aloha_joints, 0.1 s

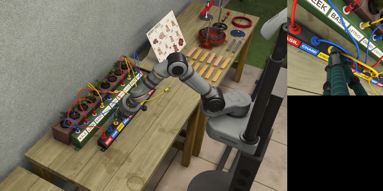R joints -51 20 36 109 -68 26 1, 612 279 96, 49 -9 -87, 85 -18 50, 16. Torso joints 755. Base. Camera -121 1398 1417, 35 -67 -66, -87 -49 3
[-0.887, 0.346, 0.632, 1.907, -1.180, 0.449, 0.021, 0.13, 0.755, 0.000, 0.000, 0.000]

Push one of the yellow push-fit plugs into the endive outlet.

[-0.887, 0.346, 0.632, 1.907, -1.179, 0.450, 0.020, 0.05, 0.755, 0.000, 0.000, 0.000]
